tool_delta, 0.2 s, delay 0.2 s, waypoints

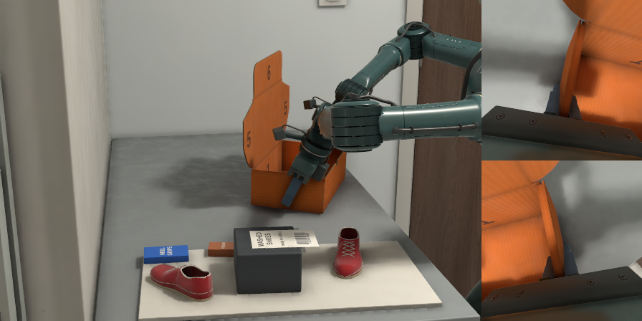R 180 571 1792, -40 91 13, 32 0 95, 9. L 100 572 1555, -40 90 14, 32 0 95, 9. Base. Camera 600, 0 30 96, 100 1 0

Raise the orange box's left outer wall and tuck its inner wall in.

R500499500501500499498 L500500500500501500498 B498512487
